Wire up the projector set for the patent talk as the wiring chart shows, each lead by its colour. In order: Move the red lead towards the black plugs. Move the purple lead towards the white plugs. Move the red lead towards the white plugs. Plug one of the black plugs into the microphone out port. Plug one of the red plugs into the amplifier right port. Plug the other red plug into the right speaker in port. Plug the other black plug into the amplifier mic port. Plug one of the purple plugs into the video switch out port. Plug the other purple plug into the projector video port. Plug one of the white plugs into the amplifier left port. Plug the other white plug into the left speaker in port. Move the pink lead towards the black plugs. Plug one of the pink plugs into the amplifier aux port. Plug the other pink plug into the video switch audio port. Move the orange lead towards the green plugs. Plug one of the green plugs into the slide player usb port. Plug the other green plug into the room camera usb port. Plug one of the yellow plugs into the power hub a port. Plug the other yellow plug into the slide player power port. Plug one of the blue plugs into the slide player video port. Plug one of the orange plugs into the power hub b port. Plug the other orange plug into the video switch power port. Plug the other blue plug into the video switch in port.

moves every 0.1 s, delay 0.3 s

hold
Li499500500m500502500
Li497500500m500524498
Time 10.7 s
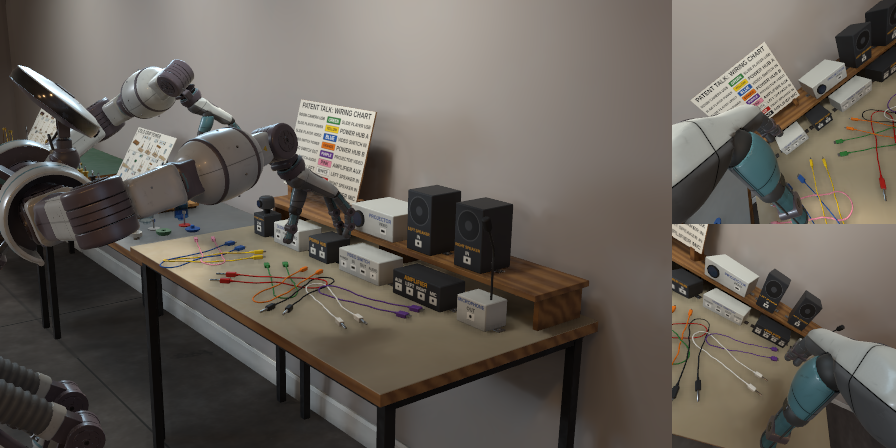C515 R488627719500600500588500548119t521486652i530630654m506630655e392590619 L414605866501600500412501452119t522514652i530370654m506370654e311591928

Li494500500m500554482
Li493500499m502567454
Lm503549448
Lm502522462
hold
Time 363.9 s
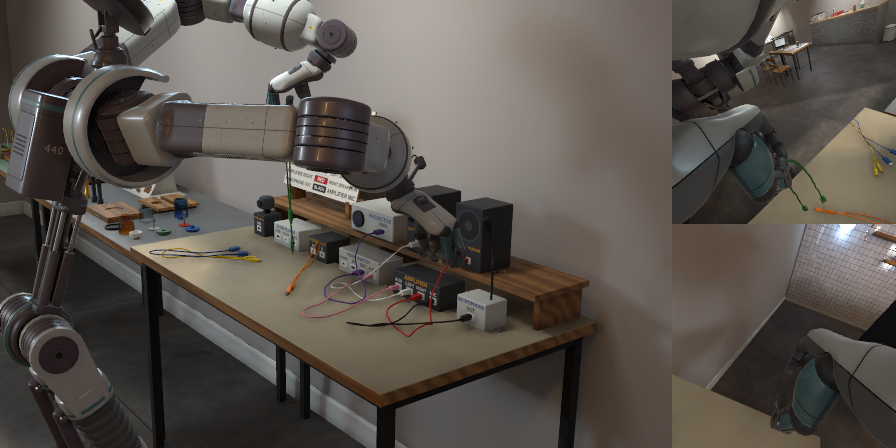C515 R556631668521597515558500419020t524530633i525586635m509554593e498549577 L469572786494598520596500527000t524451634i528436637m509444579e402495819

hold
hold
hold
hold
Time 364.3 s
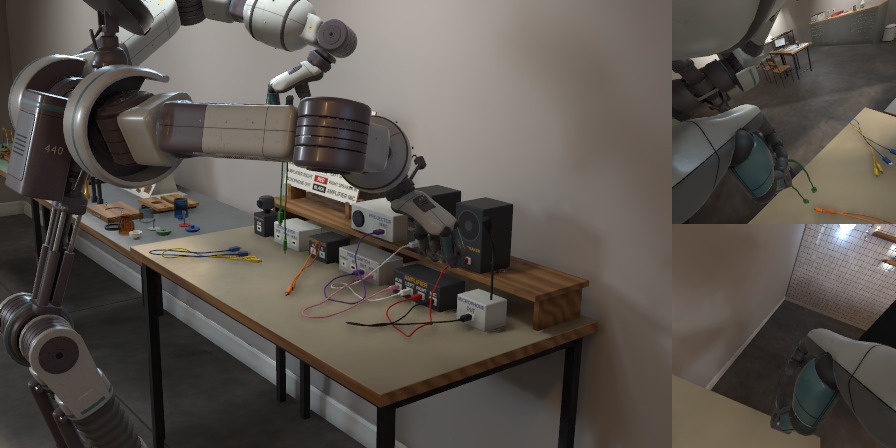C515 R556631668521597515558500419020t524530633i525586635m509554593e498549577 L469572786494598520596500527000t524451634i528436637m509444579e402495819

hold
hold
hold
hold
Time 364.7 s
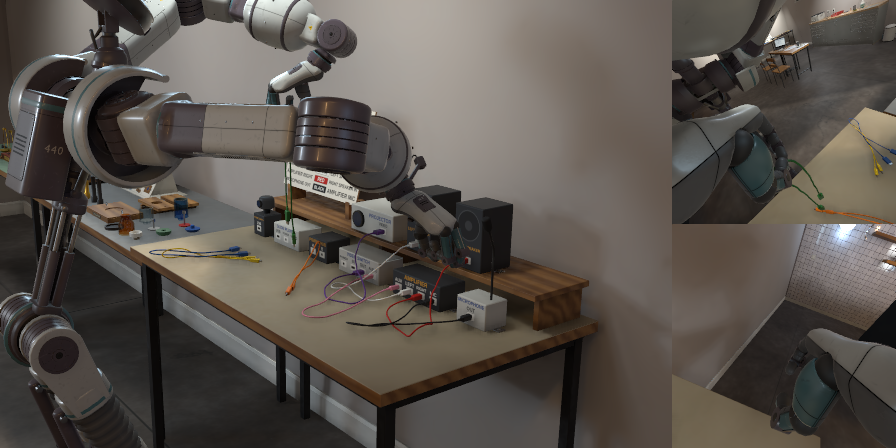C515 R556631668521597515558500419020t524530633i525586635m509554593e498549577 L469572786494598520596500527000t524451634i528436637m509444579e402495819

hold
hold
hold
hold
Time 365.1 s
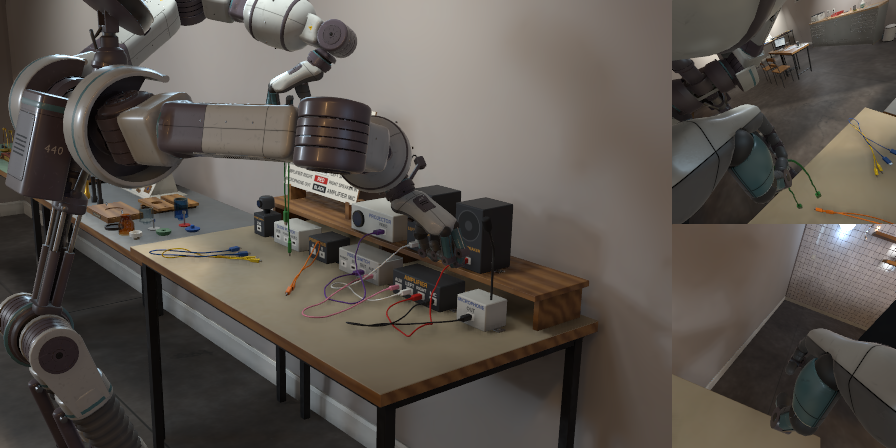C515 R556631668521597515558500419020t524530633i525586635m509554593e498549577 L469572786494598520596500527000t524451634i528436637m509444579e402495819

hold
hold
hold
hold
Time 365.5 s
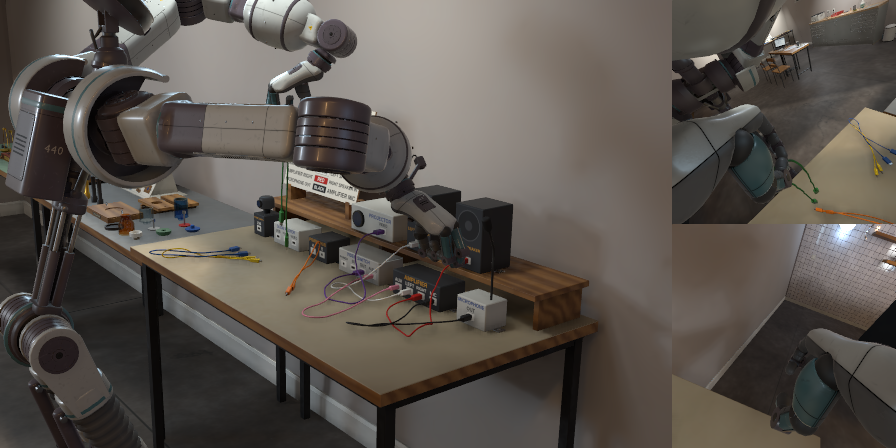C515 R556631668521597515558500419020t524530633i525586635m509554593e498549577 L469572786494598520596500527000t524451634i528436637m509444579e402495819

hold
hold
hold
hold
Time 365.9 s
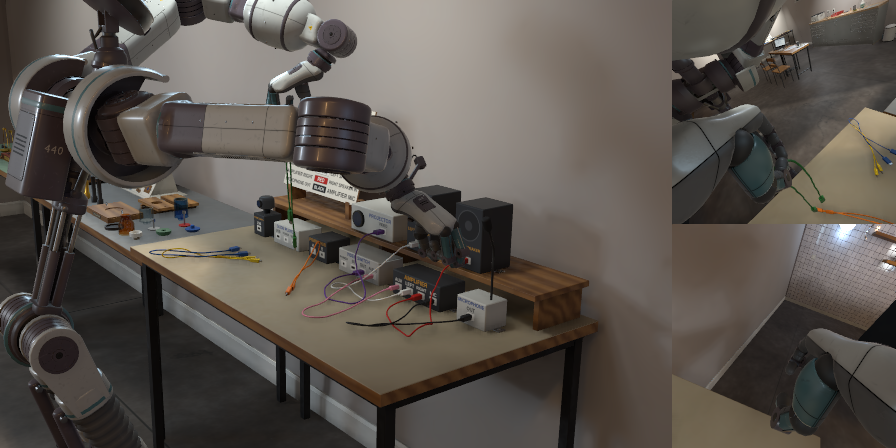C515 R556631668521597515558500419020t524530633i525586635m509554593e498549577 L469572786494598520596500527000t524451634i528436637m509444579e402495819

hold
hold
hold
hold
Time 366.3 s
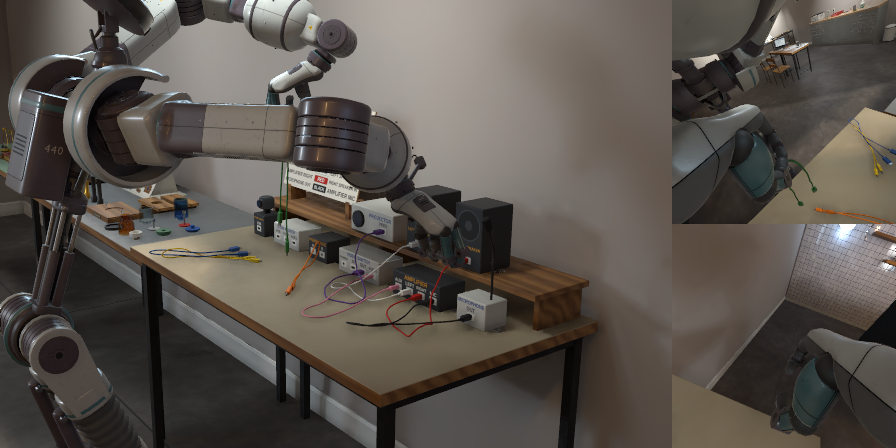C515 R556631668521597515558500419020t524530633i525586635m509554593e498549577 L469572786494598520596500527000t524451634i528436637m509444579e402495819

hold
hold
hold
hold
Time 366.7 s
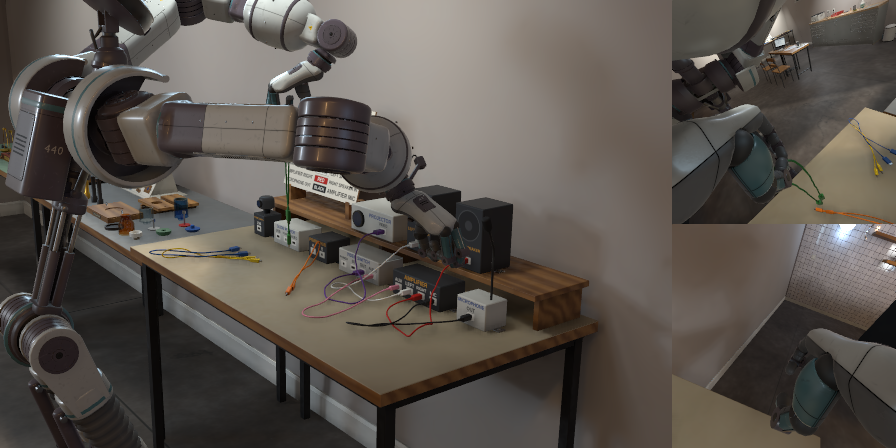C515 R556631668521597515558500419020t524530633i525586635m509554593e498549577 L469572786494598520596500527000t524451634i528436637m509444579e402495819

hold
hold
hold
hold
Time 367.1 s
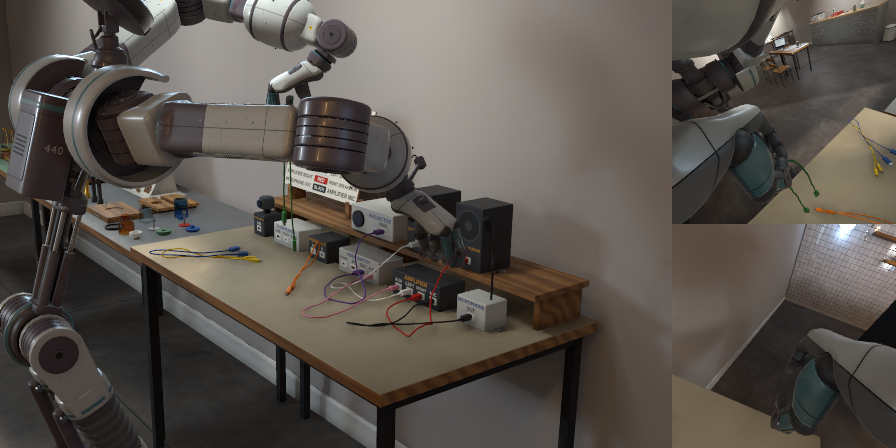C515 R556631668521597515558500419020t524530633i525586635m509554593e498549577 L469572786494598520596500527000t524451634i528436637m509444579e402495819

hold
hold
hold
hold
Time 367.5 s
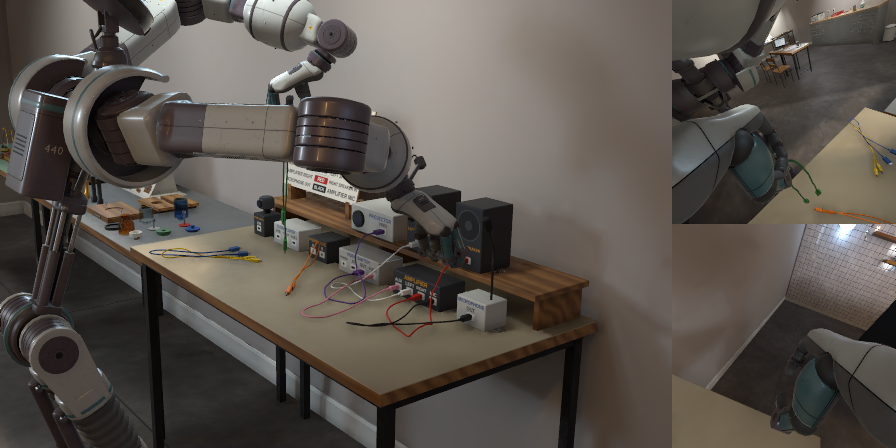C515 R556631668521597515558500419020t524530633i525586635m509554593e498549577 L469572786494598520596500527000t524451634i528436637m509444579e402495819

hold
hold
hold
hold
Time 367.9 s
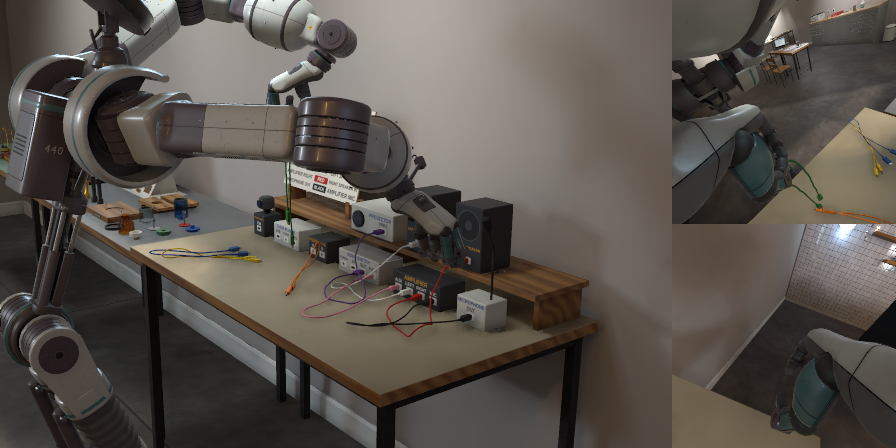C515 R556631668521597515558500419020t524530633i525586635m509554593e498549577 L469572786494598520596500527000t524451634i528436637m509444579e402495819

hold
hold
hold
hold
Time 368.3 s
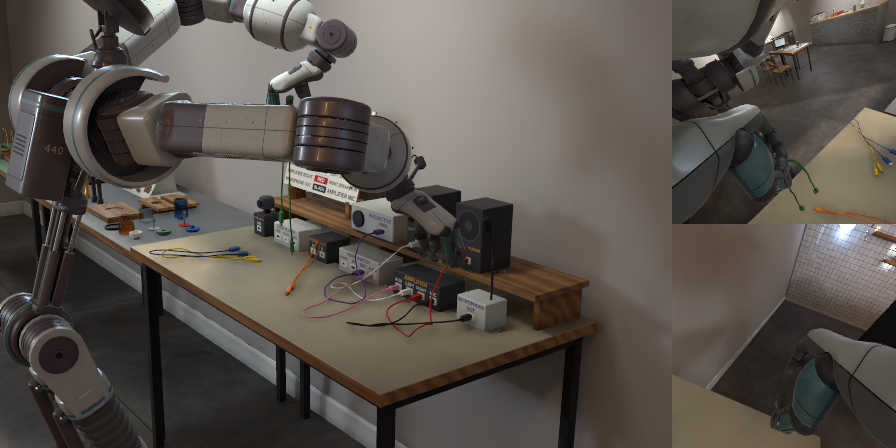C515 R556631668521597515558500419020t524530633i525586635m509554593e498549577 L469572786494598520596500527000t524451634i528436637m509444579e402495819

hold
hold
hold
hold
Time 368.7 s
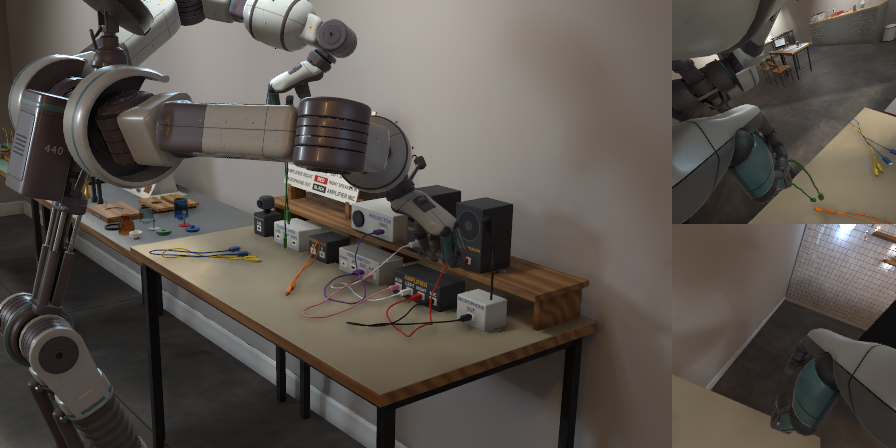C515 R556631668521597515558500419020t524530633i525586635m509554593e498549577 L469572786494598520596500527000t524451634i528436637m509444579e402495819

hold
hold
hold
hold
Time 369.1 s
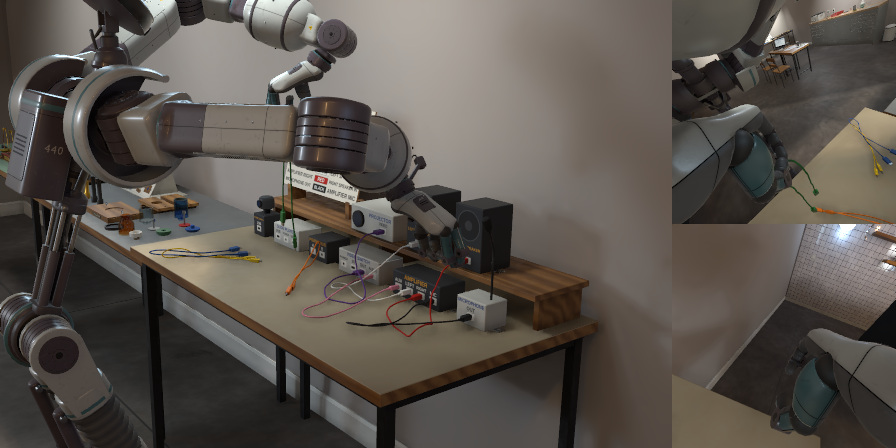C515 R556631668521597515558500419020t524530633i525586635m509554593e498549577 L469572786494598520596500527000t524451634i528436637m509444579e402495819

hold
hold
hold
hold
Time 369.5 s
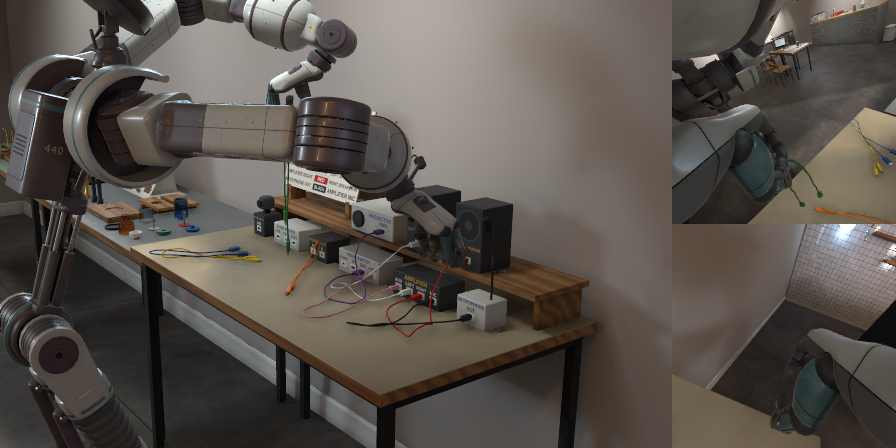C515 R556631668521597515558500419020t524530633i525586635m509554593e498549577 L469572786494598520596500527000t524451634i528436637m509444579e402495819

hold
hold
hold
hold
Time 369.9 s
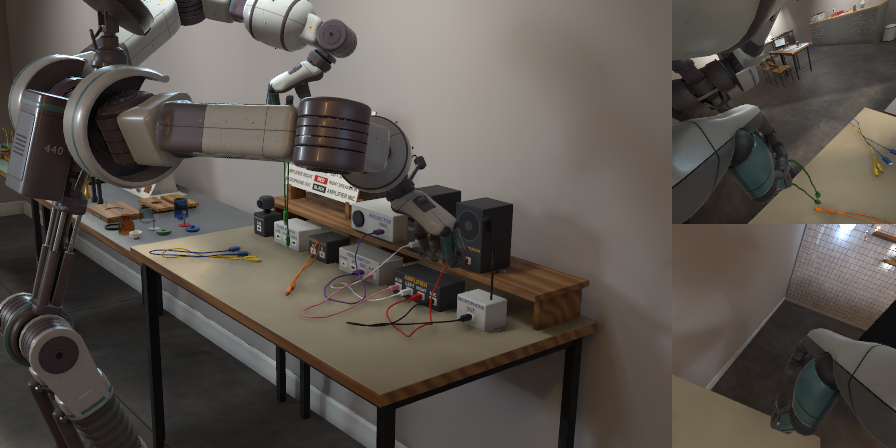C515 R556631668521597515558500419020t524530633i525586635m509554593e498549577 L469572786494598520596500527000t524451634i528436637m509444579e402495819

hold
hold
hold
hold
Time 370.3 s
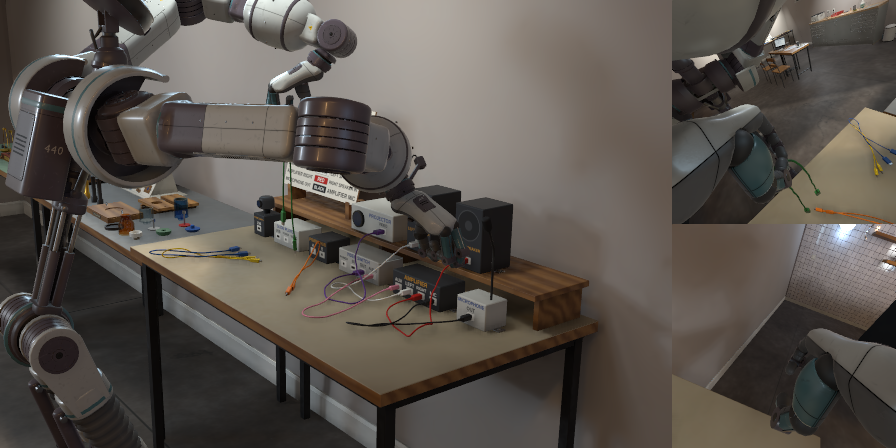C515 R556631668521597515558500419020t524530633i525586635m509554593e498549577 L469572786494598520596500527000t524451634i528436637m509444579e402495819

hold
hold
hold
hold
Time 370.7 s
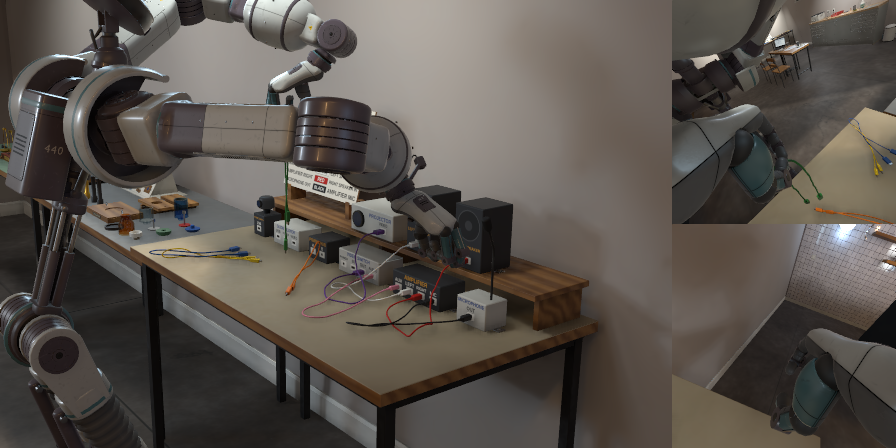C515 R556631668521597515558500419020t524530633i525586635m509554593e498549577 L469572786494598520596500527000t524451634i528436637m509444579e402495819

hold
hold
hold
hold
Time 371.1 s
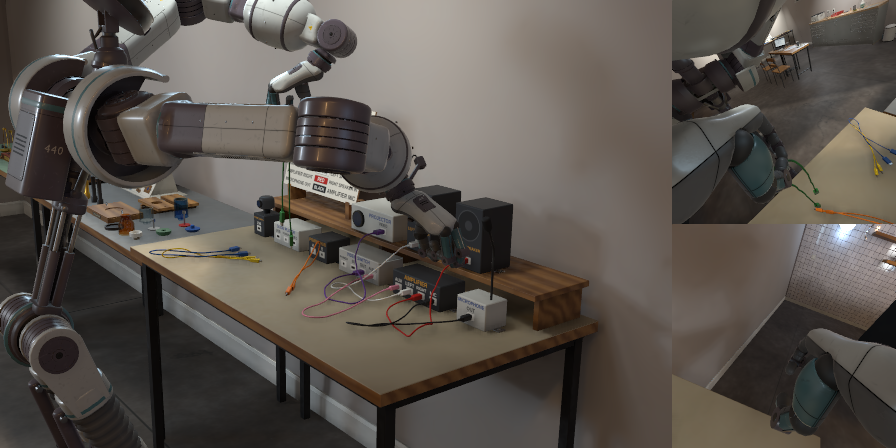C515 R556631668521597515558500419020t524530633i525586635m509554593e498549577 L469572786494598520596500527000t524451634i528436637m509444579e402495819

hold
hold
hold
hold
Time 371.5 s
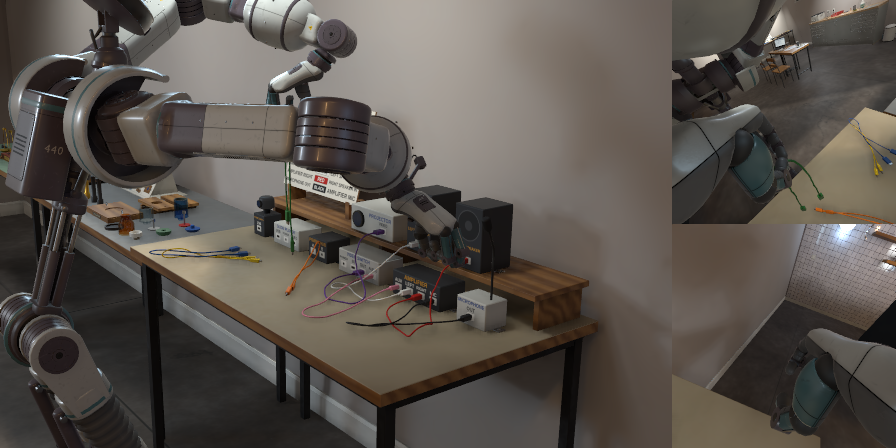C515 R556631668521597515558500419020t524530633i525586635m509554593e498549577 L469572786494598520596500527000t524451634i528436637m509444579e402495819

hold
hold
hold
hold
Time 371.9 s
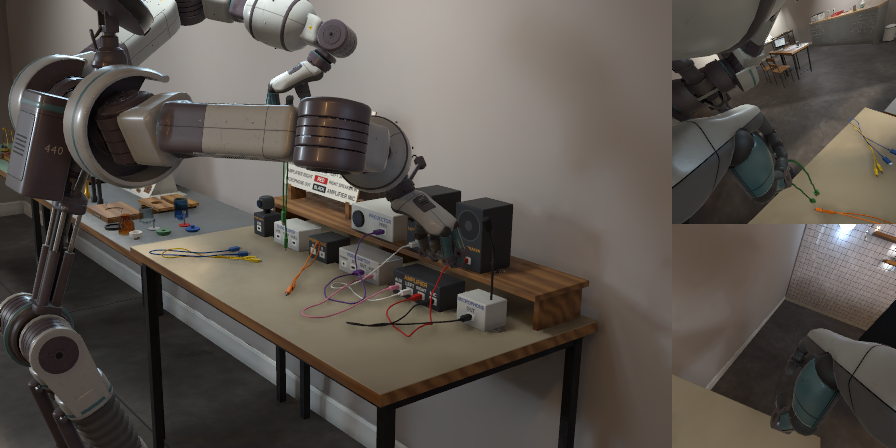C515 R556631668521597515558500419020t524530633i525586635m509554593e498549577 L469572786494598520596500527000t524451634i528436637m509444579e402495819

hold
hold
hold
hold
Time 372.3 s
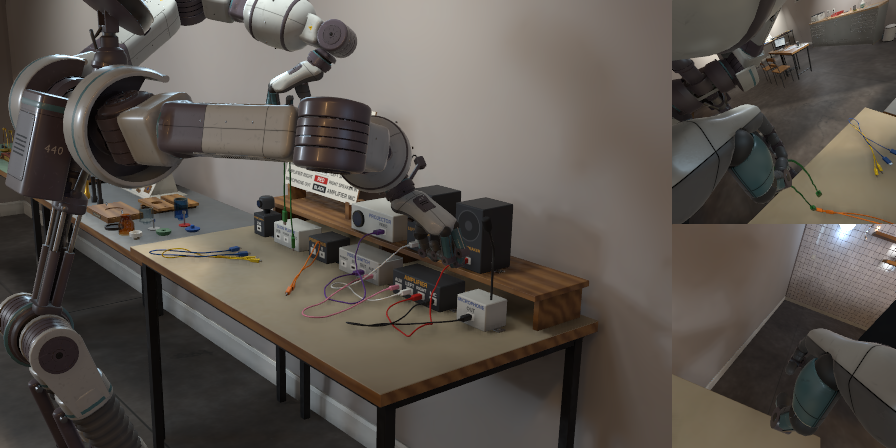C515 R556631668521597515558500419020t524530633i525586635m509554593e498549577 L469572786494598520596500527000t524451634i528436637m509444579e402495819

hold
hold
hold
hold
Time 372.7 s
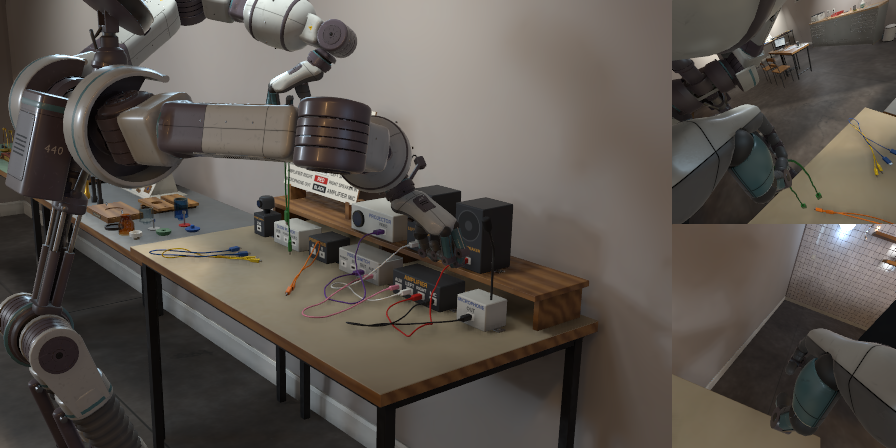C515 R556631668521597515558500419020t524530633i525586635m509554593e498549577 L469572786494598520596500527000t524451634i528436637m509444579e402495819

hold
hold
hold
hold
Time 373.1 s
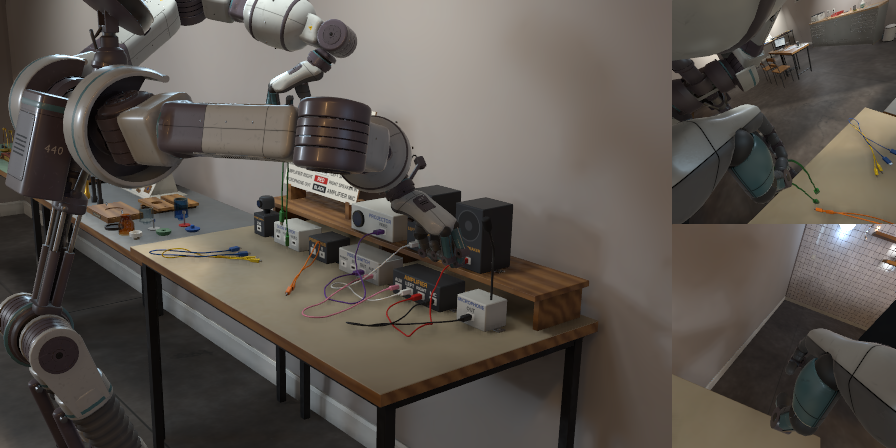C515 R556631668521597515558500419020t524530633i525586635m509554593e498549577 L469572786494598520596500527000t524451634i528436637m509444579e402495819

hold
hold
hold
hold
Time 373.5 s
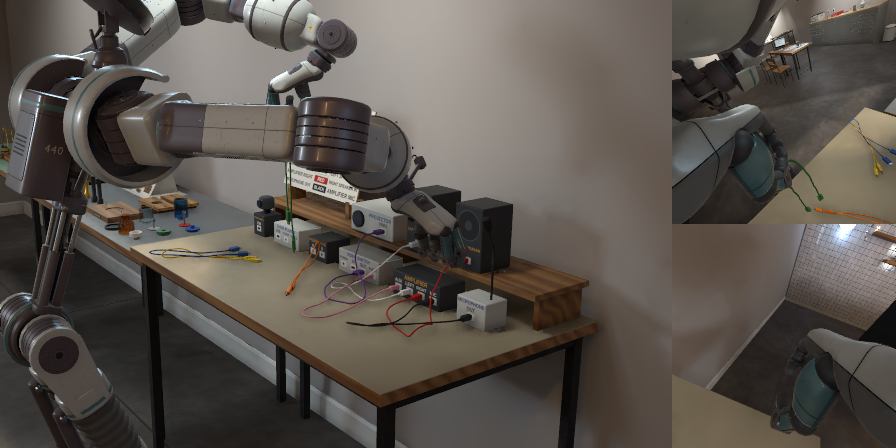C515 R556631668521597515558500419020t524530633i525586635m509554593e498549577 L469572786494598520596500527000t524451634i528436637m509444579e402495819

hold
hold
hold
hold
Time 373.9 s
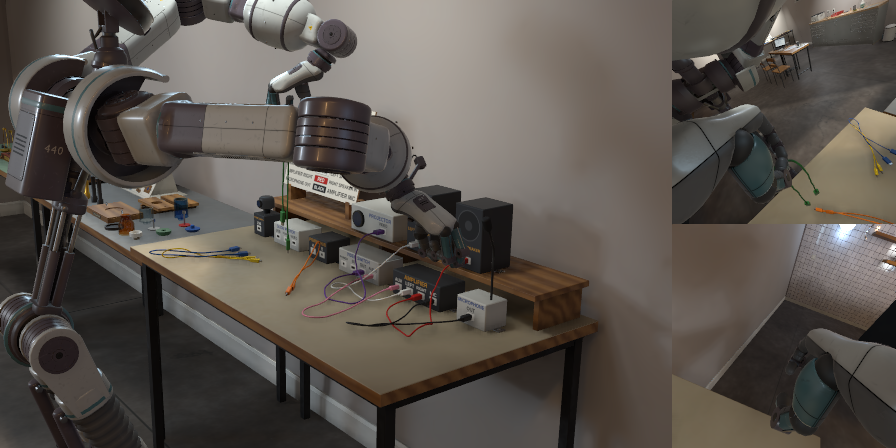C515 R556631668521597515558500419020t524530633i525586635m509554593e498549577 L469572786494598520596500527000t524451634i528436637m509444579e402495819

hold
hold
hold
hold
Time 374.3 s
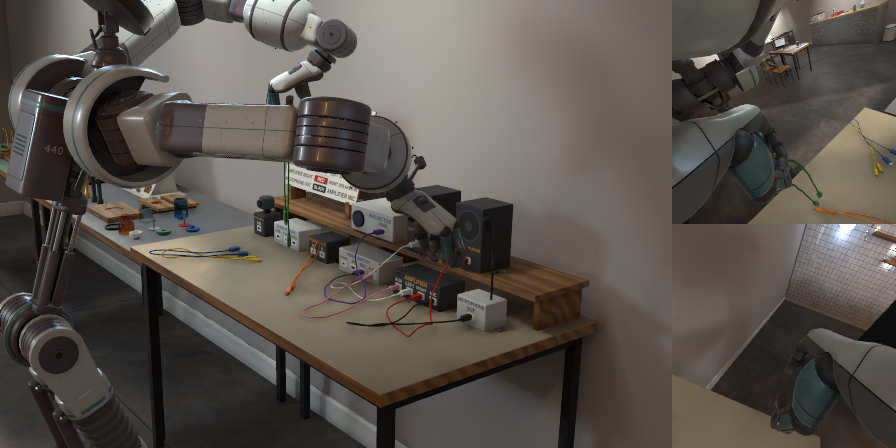C515 R556631668521597515558500419020t524530633i525586635m509554593e498549577 L469572786494598520596500527000t524451634i528436637m509444579e402495819

hold
hold
hold
hold
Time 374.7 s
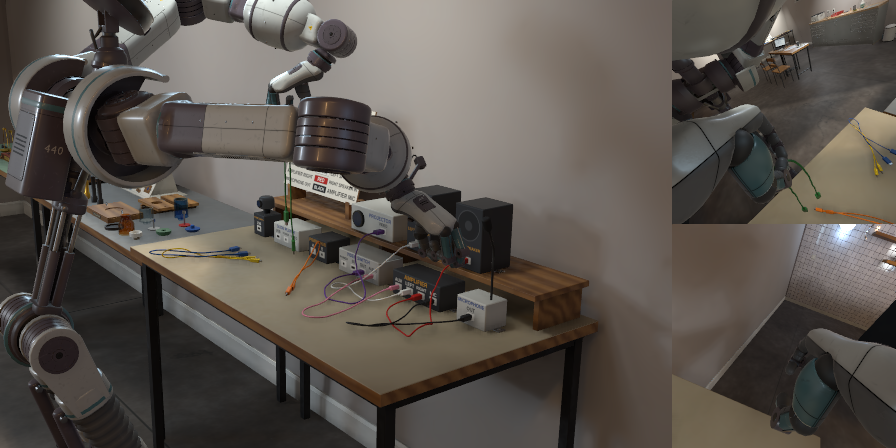C515 R556631668521597515558500419020t524530633i525586635m509554593e498549577 L469572786494598520596500527000t524451634i528436637m509444579e402495819

hold
hold
hold
hold
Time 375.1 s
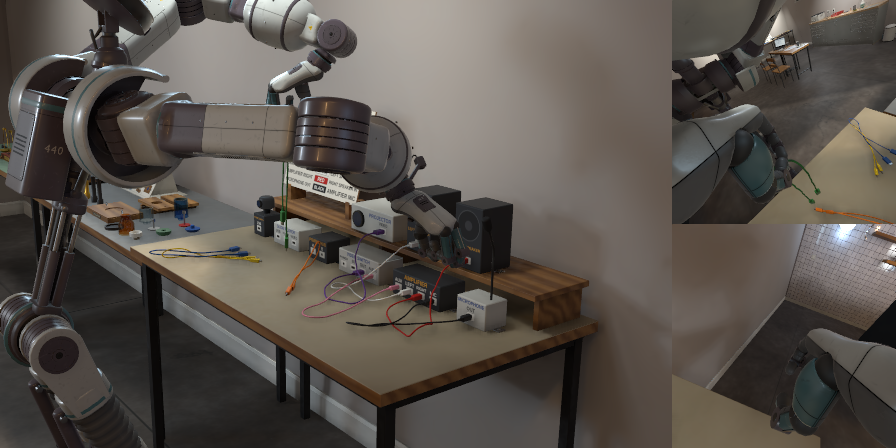C515 R556631668521597515558500419020t524530633i525586635m509554593e498549577 L469572786494598520596500527000t524451634i528436637m509444579e402495819

hold
hold
hold
hold
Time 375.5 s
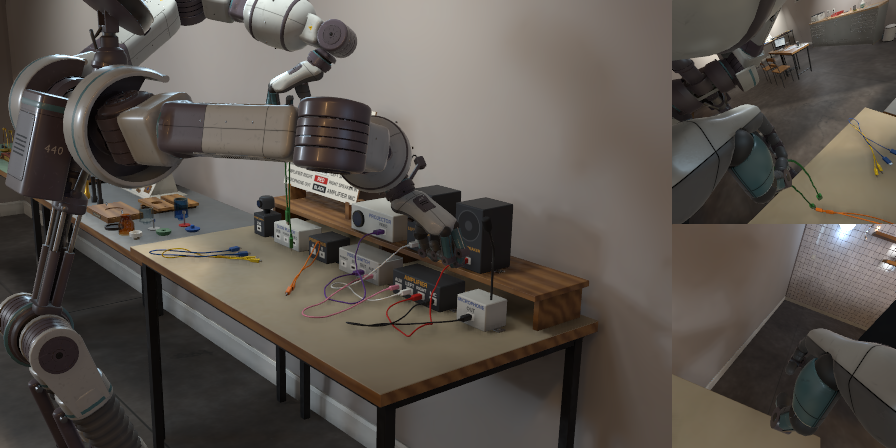C515 R556631668521597515558500419020t524530633i525586635m509554593e498549577 L469572786494598520596500527000t524451634i528436637m509444579e402495819

hold
hold
hold
hold
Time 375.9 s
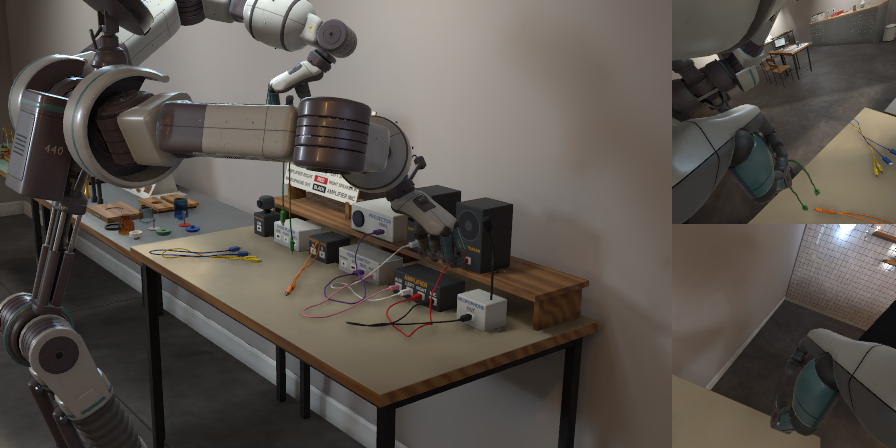C515 R556631668521597515558500419020t524530633i525586635m509554593e498549577 L469572786494598520596500527000t524451634i528436637m509444579e402495819

hold
hold
hold
hold
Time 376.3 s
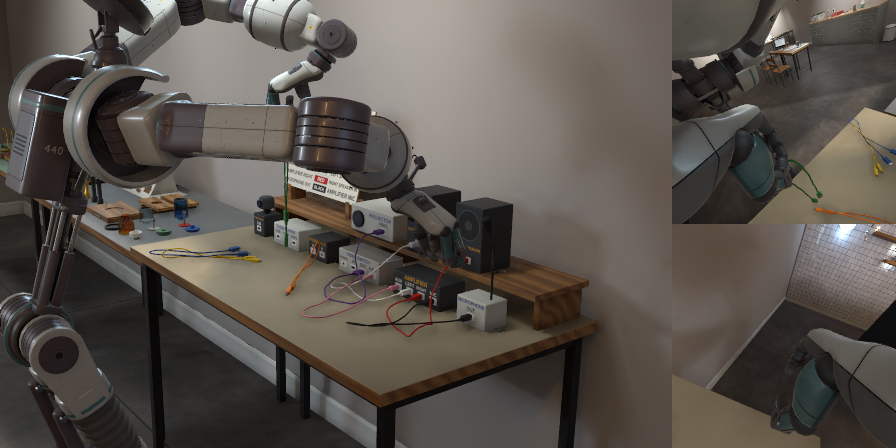C515 R556631668521597515558500419020t524530633i525586635m509554593e498549577 L469572786494598520596500527000t524451634i528436637m509444579e402495819

hold
hold
hold
hold
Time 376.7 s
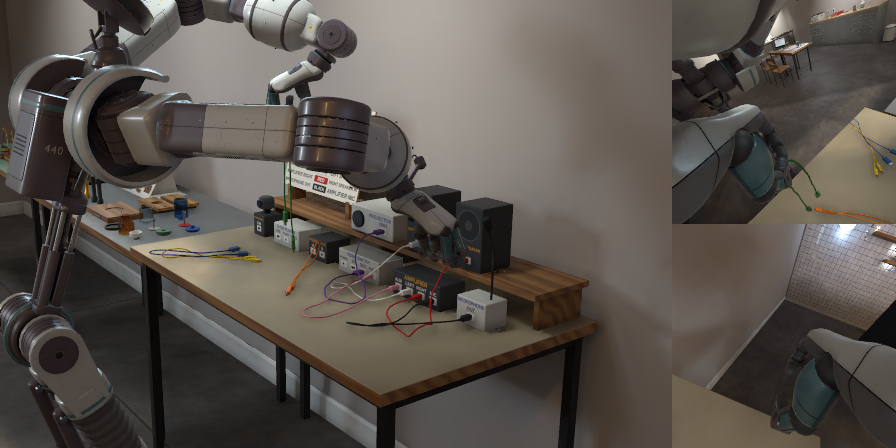C515 R556631668521597515558500419020t524530633i525586635m509554593e498549577 L469572786494598520596500527000t524451634i528436637m509444579e402495819

hold
hold
hold
hold
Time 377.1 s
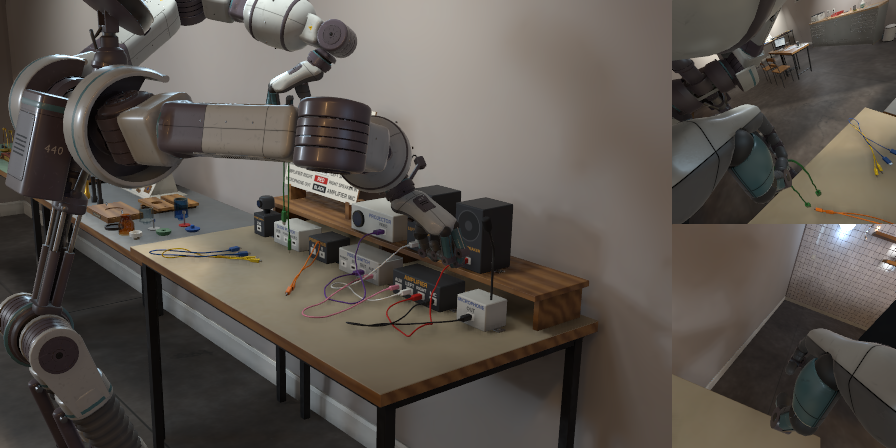C515 R556631668521597515558500419020t524530633i525586635m509554593e498549577 L469572786494598520596500527000t524451634i528436637m509444579e402495819

hold
hold
hold
hold
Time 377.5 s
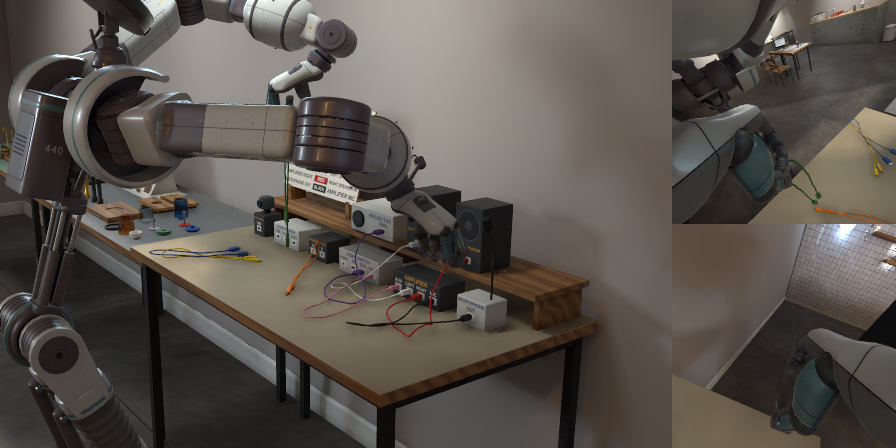C515 R556631668521597515558500419020t524530633i525586635m509554593e498549577 L469572786494598520596500527000t524451634i528436637m509444579e402495819

hold
hold
hold
hold
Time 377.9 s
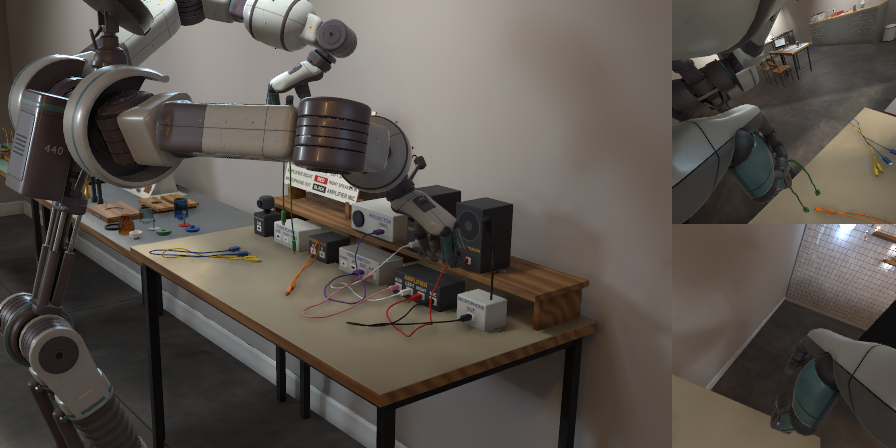C515 R556631668521597515558500419020t524530633i525586635m509554593e498549577 L469572786494598520596500527000t524451634i528436637m509444579e402495819

hold
hold
hold
hold
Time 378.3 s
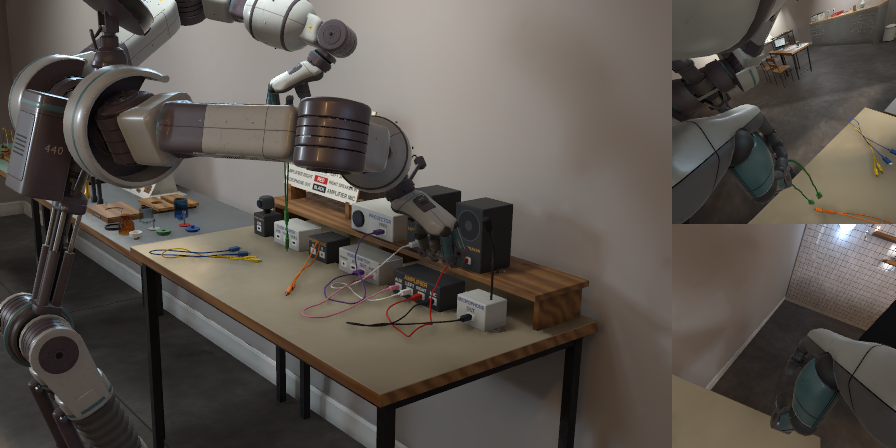C515 R556631668521597515558500419020t524530633i525586635m509554593e498549577 L469572786494598520596500527000t524451634i528436637m509444579e402495819

hold
hold
hold
hold
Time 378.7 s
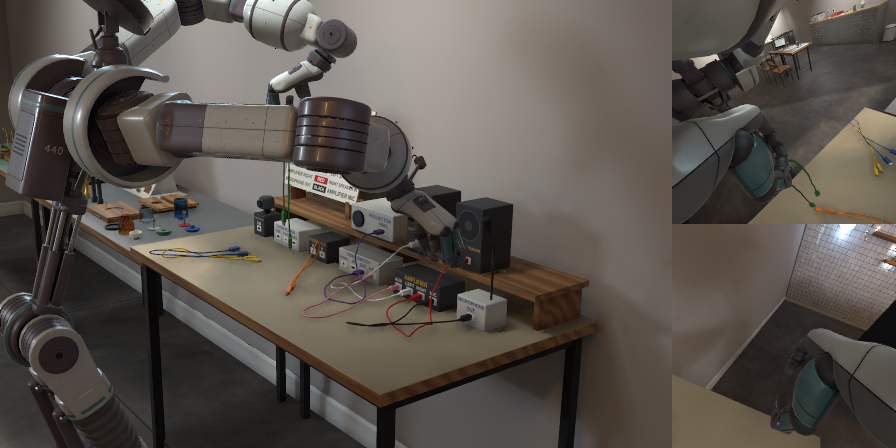C515 R556631668521597515558500419020t524530633i525586635m509554593e498549577 L469572786494598520596500527000t524451634i528436637m509444579e402495819

hold
hold
hold
hold
